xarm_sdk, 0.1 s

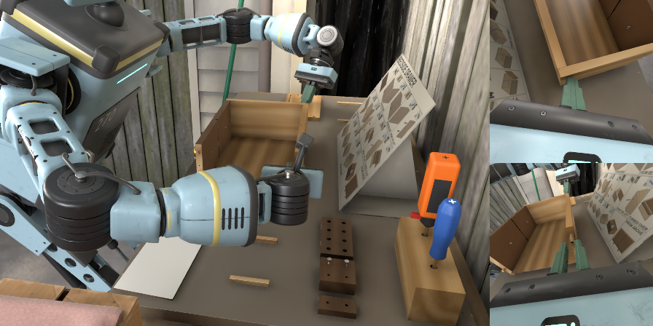R 580 -142 137, 0 97 -25, 100 0 0, 14. L 576 244 139, -29 -53 -80, -88 48 -1, 0. Base. Camera 618 -916 551, -16 87 -46, 98 18 0
right.set_servo_cartesian([580.4, -142.5, 137.5, -179.6, -75.7, 89.8])
right.set_gripper_position(110)
left.set_servo_cartesian([575.8, 243.6, 139.1, -179.6, -37.1, -119.2])
left.set_gripper_position(0)
base.move(0.0, 0.0, 0.0)

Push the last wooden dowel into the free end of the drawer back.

right.set_servo_cartesian([570.8, -140.2, 137.5, -179.6, -75.7, 89.7])
left.set_servo_cartesian([575.5, 242.3, 138.6, -179.6, -37.2, -119.3])
